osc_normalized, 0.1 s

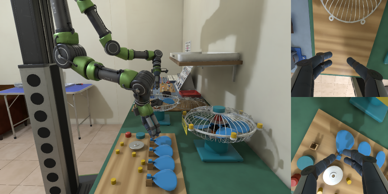R 429 -342 65, 28 -10 -95, 36 -91 20, 18, tips 0 -18 146, 12 16 146, -12 17 146. L 557 266 143, 0 0 -100, -18 -98 0, 36, tips 0 27 146, 12 -26 146, -12 -26 147. Base. Camera 335 -1019 407, 10 96 -25, 99 -11 -3

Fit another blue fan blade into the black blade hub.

[0.000, -0.001, -0.028, 0.000, 0.000, 0.000, 0.72, 0.000, 0.000, 0.000, 0.000, 0.000, 0.000, 0.000, 0.000, 0.000, 0.000, 0.000, 0.000, 0.000, 0.000, 0.000, 0.44, 0.000, 0.000, 0.000, 0.000, 0.000, 0.000, 0.000, 0.000, 0.000, 0.000, 0.000, 0.000]
